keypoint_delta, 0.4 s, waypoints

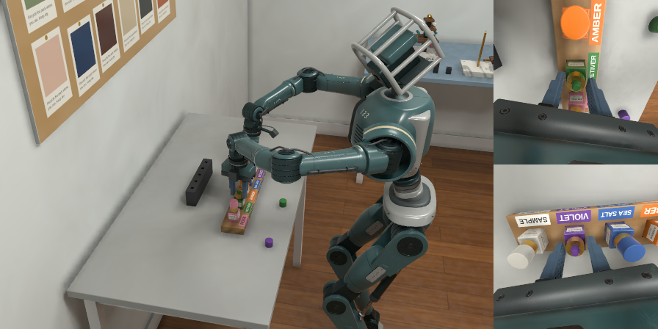R 19 1124 1793, 0 100 0, -8 0 -100, 35. L -32 1123 1575, 0 100 0, 90 0 -44, 35. Base. Camera 1208, 0 54 84, 100 0 0

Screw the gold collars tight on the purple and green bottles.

R500500500486500461516500536 L500501500470500528529500472 B500500500
